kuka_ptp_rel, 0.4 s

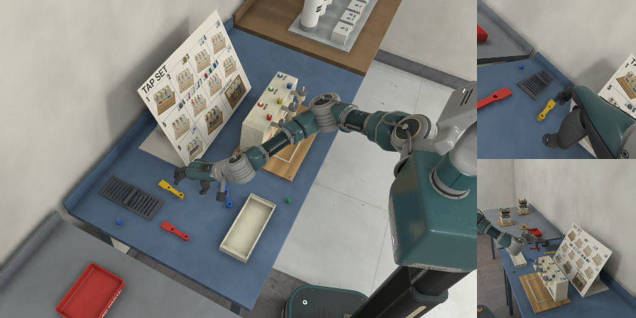R joints 41 46 -67 91 4 -52 77, 631 -220 877, 28 -5 -96, 94 -18 28, 72, tips 15 6 124, 23 92 126, 6 93 125, -10 40 66, -22 39 60. Torso joints 799. Base. Camera 469 510 2042, 1 -60 -80, -99 -11 7

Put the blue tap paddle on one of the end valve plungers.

PTP_REL {A1 7.29, A2 11.08, A3 -11.86, A4 6.24, A5 22.95, A6 17.21, A7 -23.86}
GRIP(36.8)
SET_thumb({thumb_x 0.0, thumb_y 15.0, thumb_z 0.3})
SET_index({index_x -0.2, index_y -17.0, index_z -0.1})
SET_middle({middle_x 0.0, middle_y -15.7, middle_z 0.0})
